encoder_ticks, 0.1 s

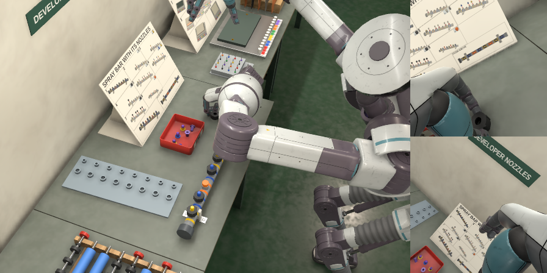R joints 147 47 -62 105 83 -108 54, 682 -195 501, 0 0 -100, 100 0 0, 119, tips 21 -14 152, 30 130 154, 6 130 155. L joints 136 4 -108 106 56 -78 106, 656 -239 21, 1 0 -100, -100 8 -1, 14, tips 21 -34 153, 23 -82 155, 9 -54 84. Torso joints 268. Base. Camera 605 1161 1398, 4 -68 -73, -99 -10 4
3723,2579,1340,3242,2989,822,2667,119,21,-14,152,30,130,154,6,130,155,3593,2094,825,3255,2686,1156,3251,14,21,-34,153,23,-82,155,9,-54,84,268,0,0,2048

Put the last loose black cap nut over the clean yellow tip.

3723,2579,1340,3242,2989,822,2667,119,21,-14,152,30,130,154,6,130,155,3595,2095,827,3255,2689,1155,3250,0,22,-47,150,25,-68,152,9,-54,80,268,0,0,2048
